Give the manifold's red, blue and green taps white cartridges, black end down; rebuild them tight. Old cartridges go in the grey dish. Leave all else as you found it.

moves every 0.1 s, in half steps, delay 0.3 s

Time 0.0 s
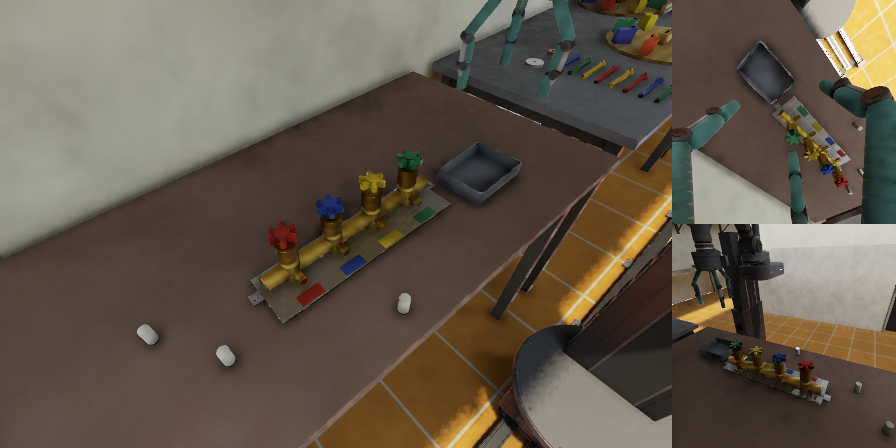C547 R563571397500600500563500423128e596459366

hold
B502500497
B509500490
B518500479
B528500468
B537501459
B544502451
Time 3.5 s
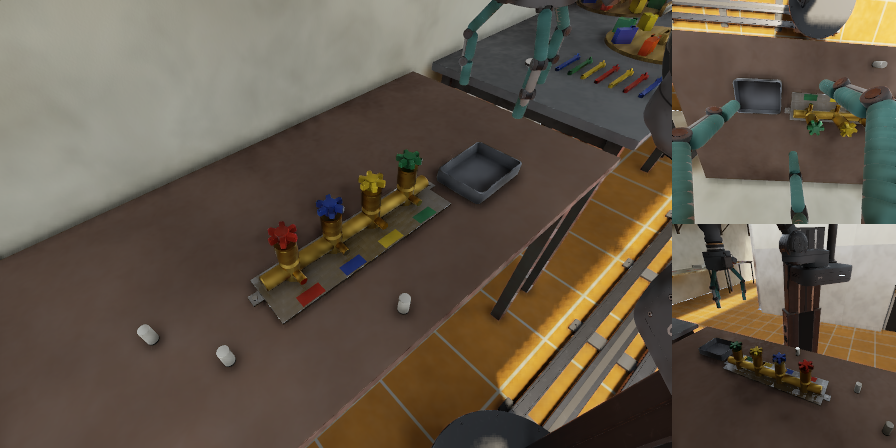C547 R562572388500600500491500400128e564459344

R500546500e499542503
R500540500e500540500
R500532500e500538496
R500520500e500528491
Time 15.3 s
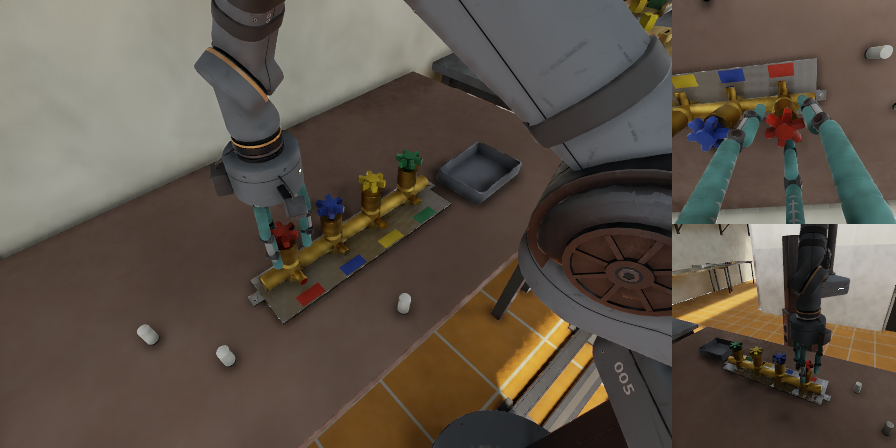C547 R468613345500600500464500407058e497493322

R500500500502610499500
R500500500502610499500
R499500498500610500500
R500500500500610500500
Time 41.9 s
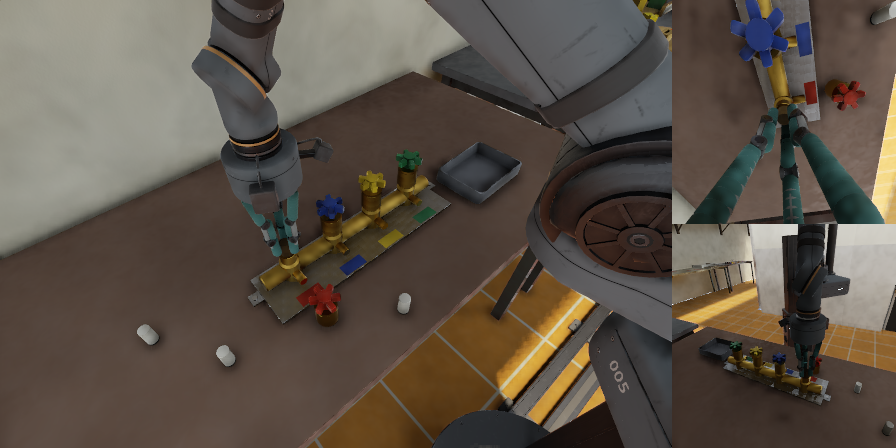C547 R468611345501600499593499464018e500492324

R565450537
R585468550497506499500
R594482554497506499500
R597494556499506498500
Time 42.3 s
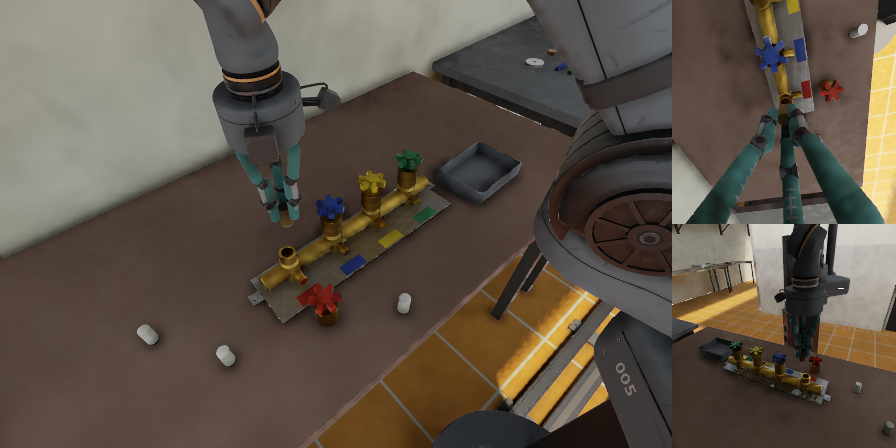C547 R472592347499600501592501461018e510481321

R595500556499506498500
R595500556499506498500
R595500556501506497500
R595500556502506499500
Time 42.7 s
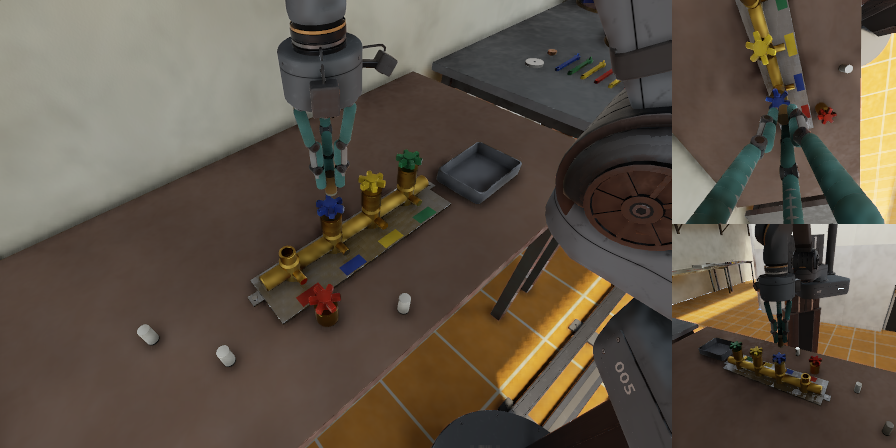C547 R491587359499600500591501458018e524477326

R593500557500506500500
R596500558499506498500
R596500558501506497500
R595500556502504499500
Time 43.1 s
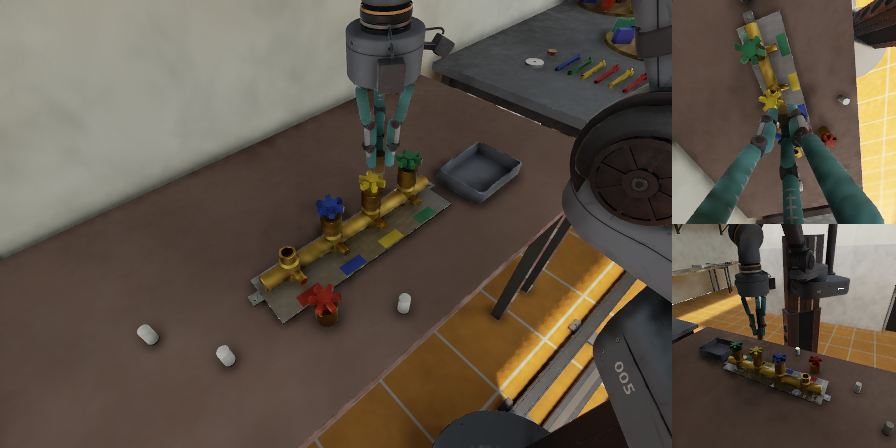C547 R512587371500600500589500454018e537476333

R593498557500504500500
R595500556500506500500
R593502557502506499500
R595500556502506499500
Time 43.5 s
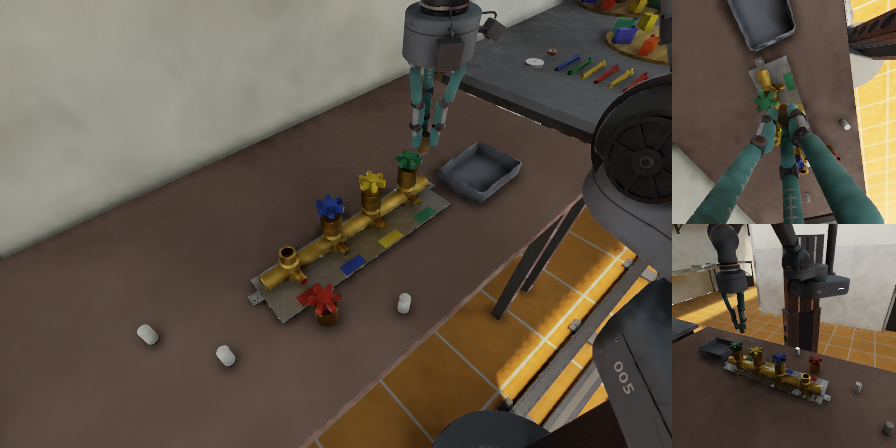C547 R532587384500600500587500450018e549477341

R592500555500506500500
R595506556500506500500
R593518557502506499500
R582540551502506499500
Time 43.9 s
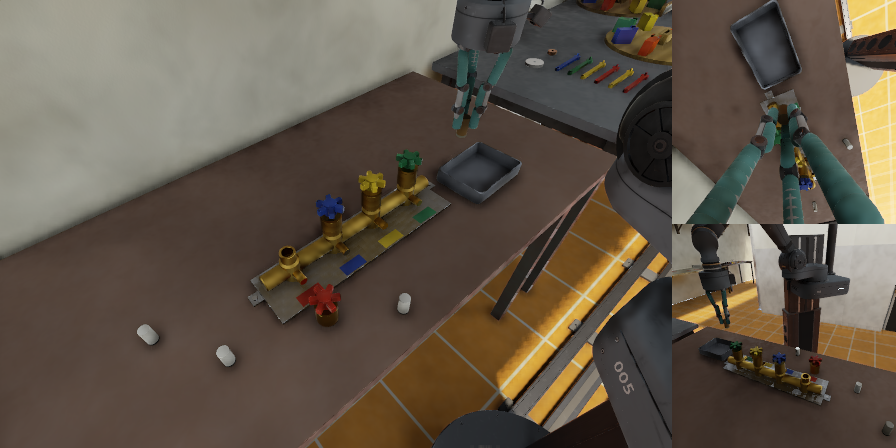C547 R553587397500600500585500447018e561480349

R567564542502506499500
R546584530502506499500
R530592517
R513576510504504498500
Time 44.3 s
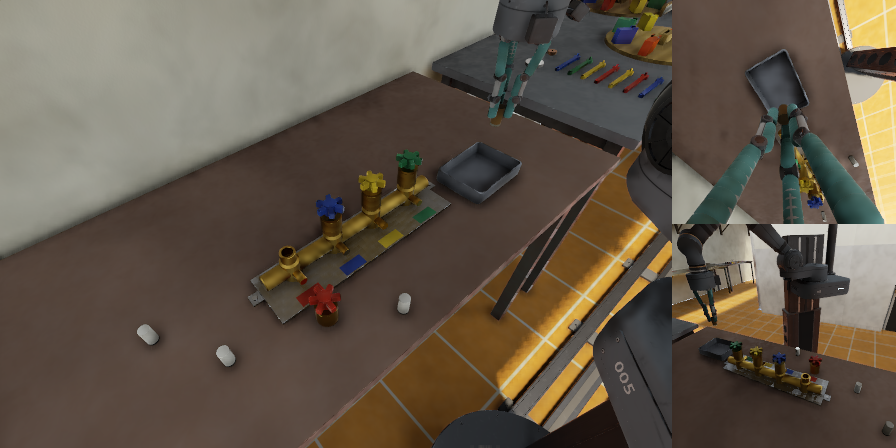C547 R573591409499600499582500443018e573488359

R502552504
R497526499
hold
R498500501
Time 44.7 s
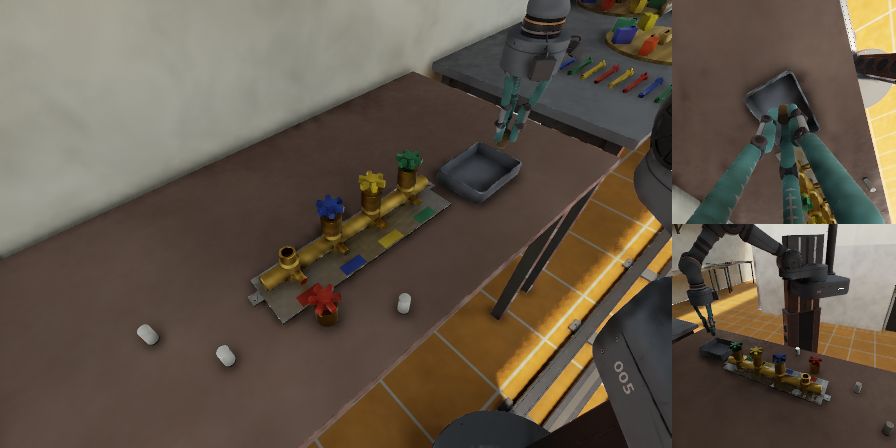C547 R581609413500600499580500440018e578499367

hold
R499504503
R496520506
R494538511
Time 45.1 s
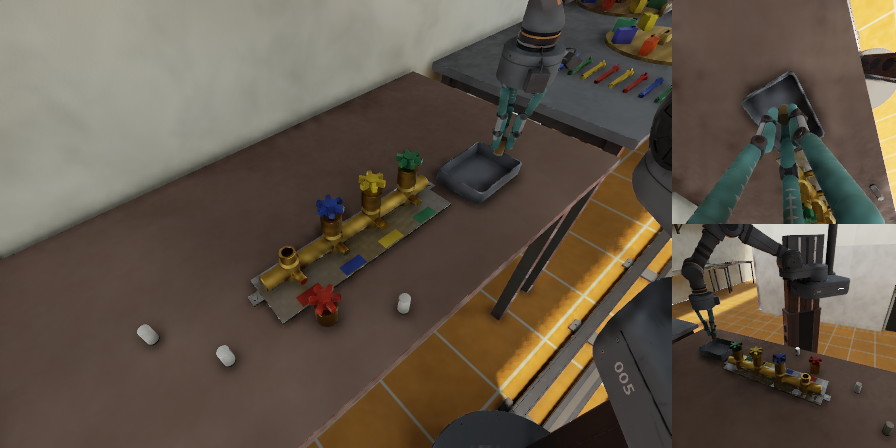C547 R580613413500600500580500440018e578500368

R495554509
R498558505
R501544502
R502524499
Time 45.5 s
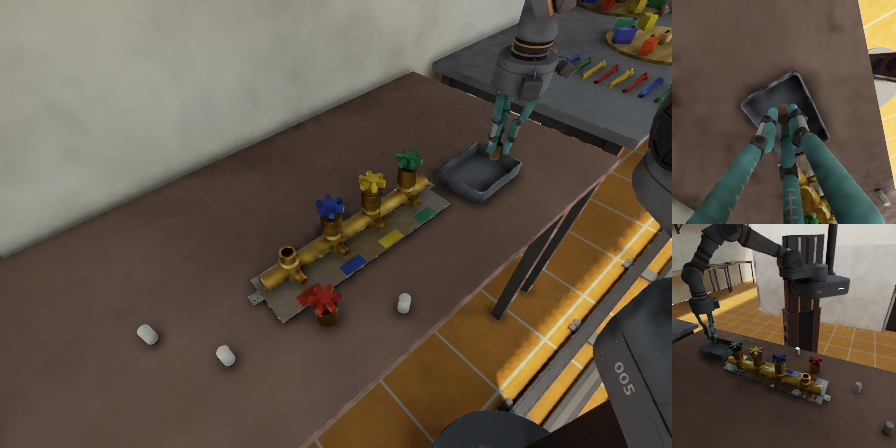C547 R579618415500600500580500440018e577504370

R499510498
hold
hold
R500502500498500501518
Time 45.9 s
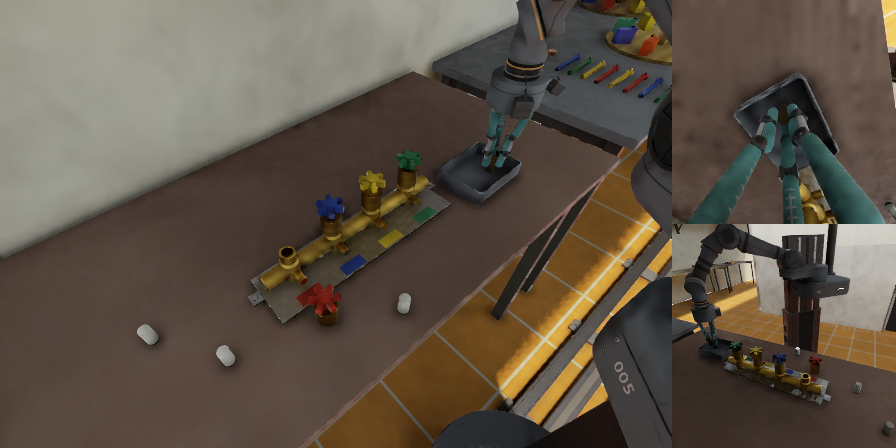C547 R579626415500600500580500440018e577511373

hold
hold
hold
hold
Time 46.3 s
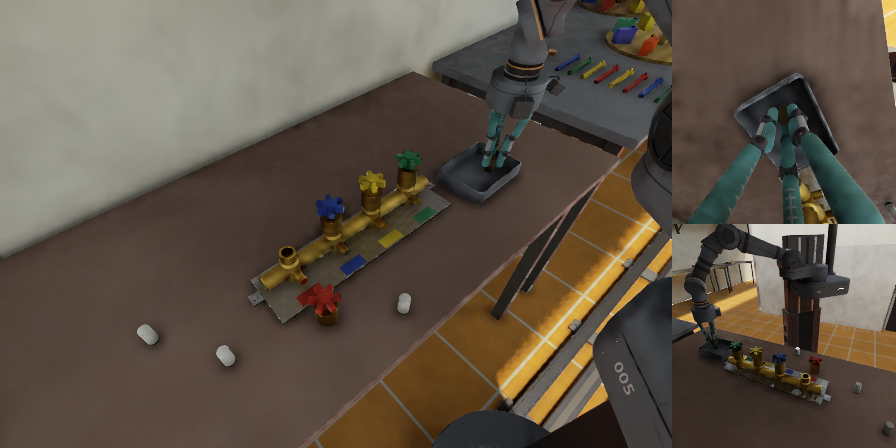C547 R579627415500600500580500440019e577511374

hold
R500486500
R500462500
R497434497
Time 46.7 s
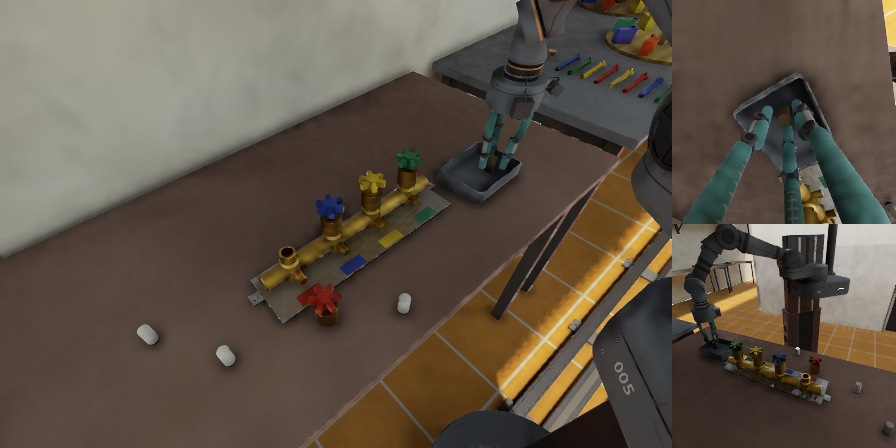C547 R579627415500600500580500440036e577511374

R490410493500498500500
R474402485500496500500
R455408472500496500500
R432428460498496501500
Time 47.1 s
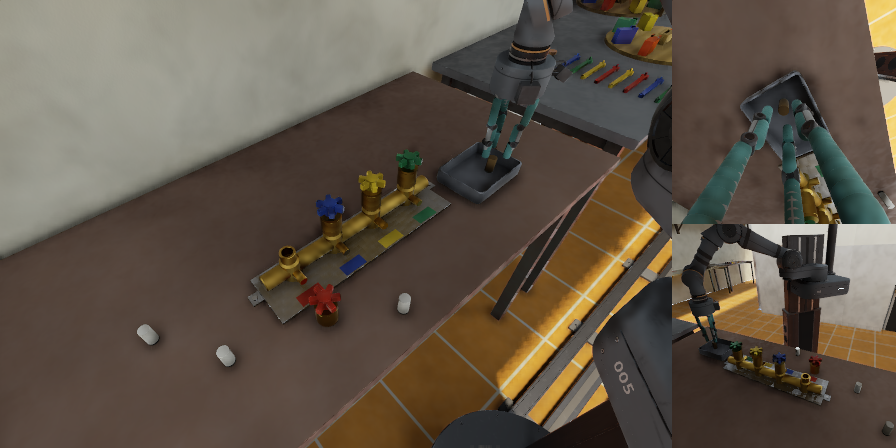C547 R579616415500600500580500440036e577506371

R416456450498494501500
R405478444
R404492442497496499500
R404500442498496501500
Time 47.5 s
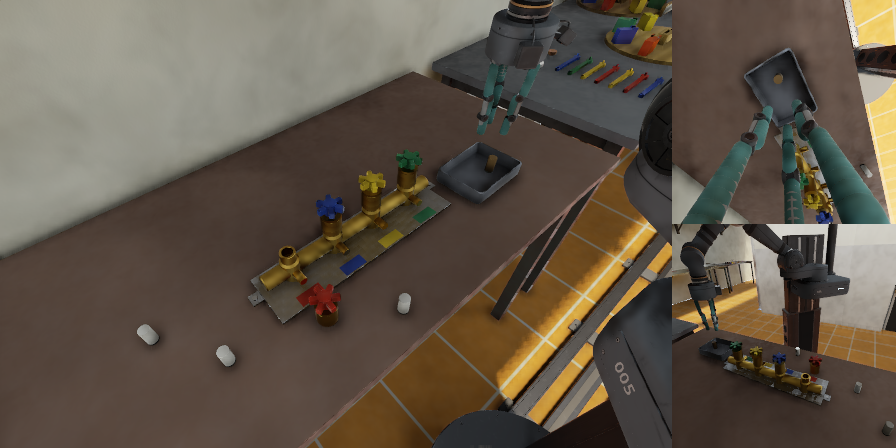C547 R568599408499600501582501442036e571491361

R404502442498496501500
R404500442498496501500
R404498442500496500500
R402500443500496500500
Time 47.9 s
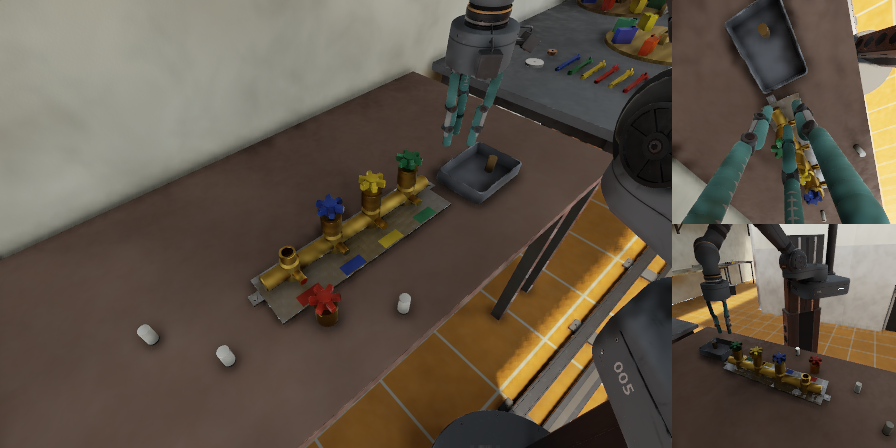C547 R547597395499600501583501445036e558484353

R402500443499496503500
R404500442499496503500
R405500444498496501500
R405500444500494500500
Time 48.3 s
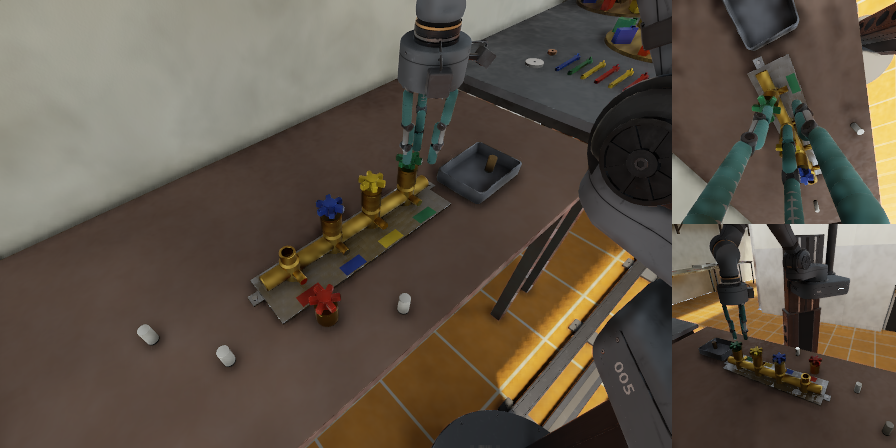C547 R526597383500600501585501447036e544481345

R404500442
R406500441501496502500
R404500442499496503500
R405500444498496501500
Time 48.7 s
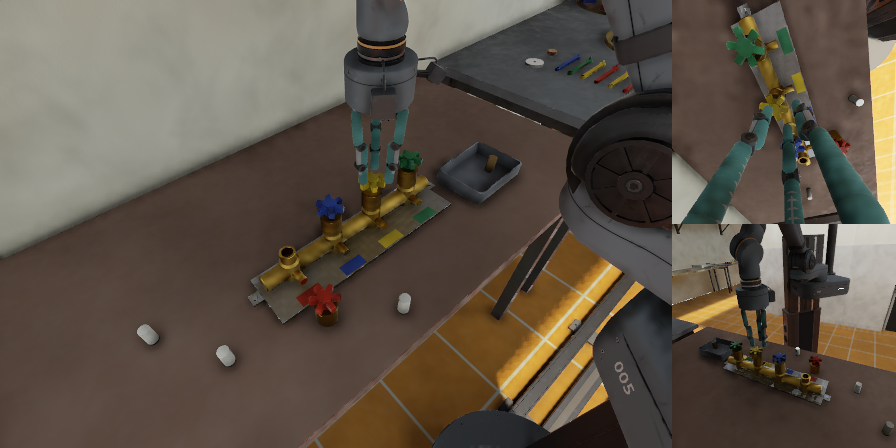C547 R506597370499600501587501450036e531480337

R403500444500496500500
R404500442501496502500
R404500442501496502500
R405500444499496503500
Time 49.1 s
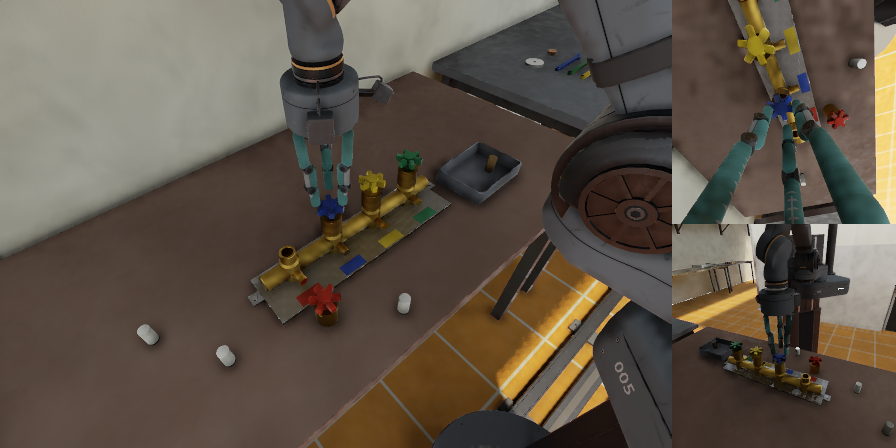C547 R485597357499600500588501453036e518481329

R406500446499496503500
R405500444501494502500
R404500442
R404500442501496502500
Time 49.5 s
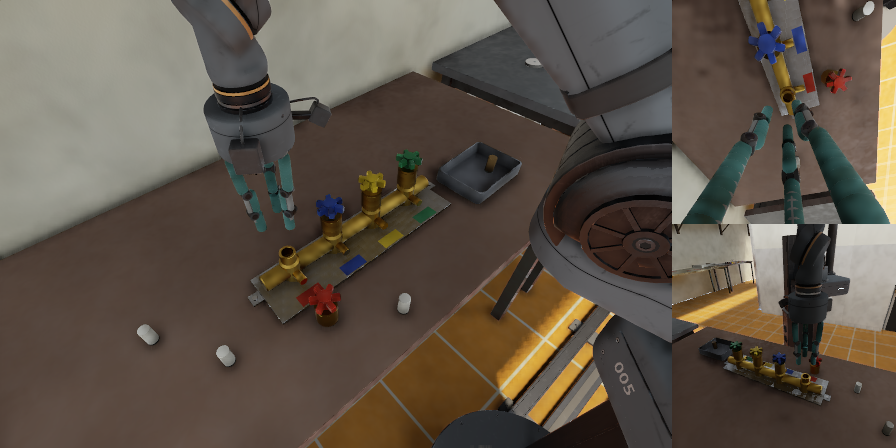C547 R464597345498600500589502455036e505485321

R405500444
R403502444501496502500
R402502443501494502500
R405512444
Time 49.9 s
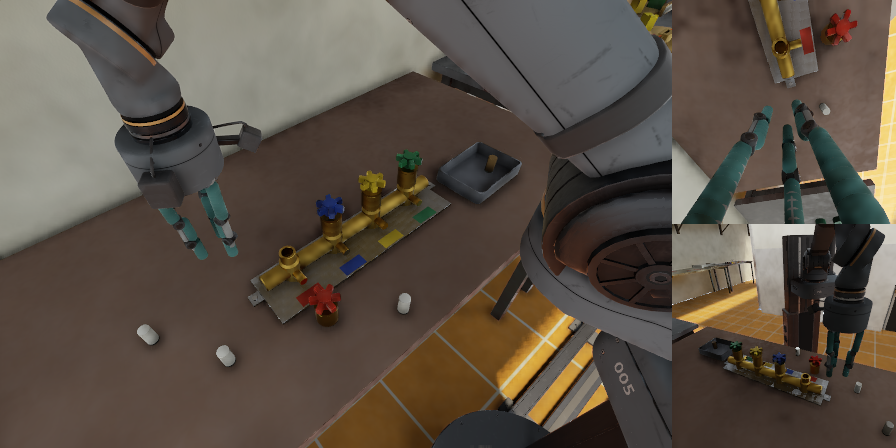C547 R444597332498600501591502458036e492491312

R408528447499496503500
R420550457499496503500
R438574468502496504500
R461578480502496504500
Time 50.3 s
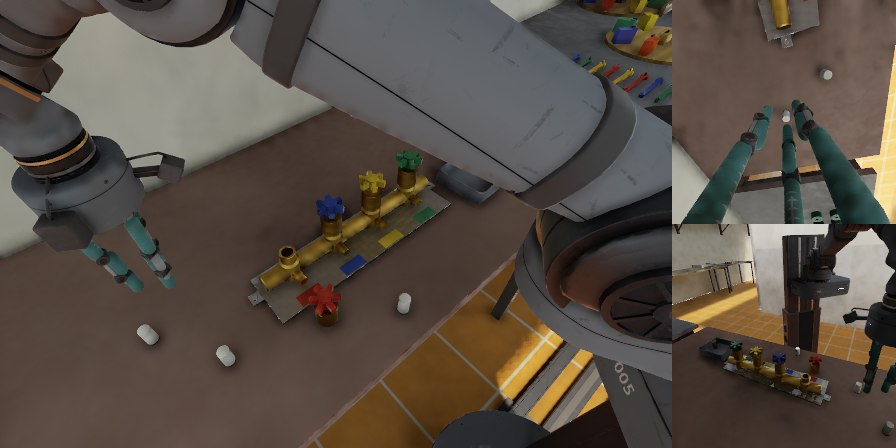C547 R423599319499600501592502461036e479503304

R480564494
R491538504
hold
hold
